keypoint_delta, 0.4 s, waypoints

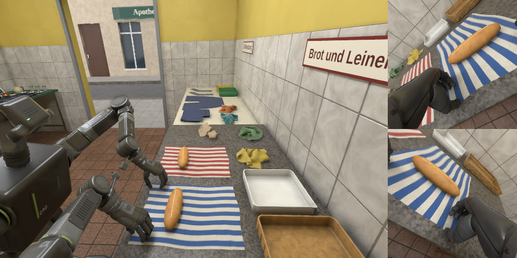R -207 589 459, 0 100 0, 100 0 -6, 32, tips 15 23 124, 21 70 125, 4 70 125, -13 71 122, -28 73 109. L -191 589 688, 0 100 0, -100 0 5, 32, tips 15 -23 125, 21 -71 125, 4 -71 125, -12 -71 121, -28 -73 110. Base. Camera 604, -1 41 91, 100 3 0

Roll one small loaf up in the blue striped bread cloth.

R500503499504500500495500501t500500500i499500501m501500501r500500500l500500500 L500503500504500500495500500t500500500i500500500m500500500r500500500l500500500
